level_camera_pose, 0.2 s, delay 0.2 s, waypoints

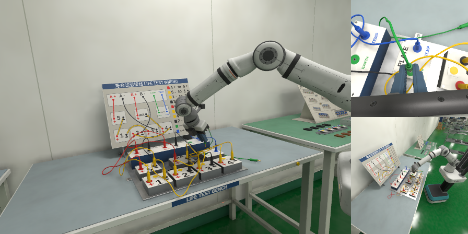R 119 304 968, 41 82 40, 71 -1 -71, 10. Base. Camera 421, -1 19 98, 100 7 0
R530576492541582540571499429010 B500500500

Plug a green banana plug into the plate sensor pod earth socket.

R530581492541582539570499429000 B501500500
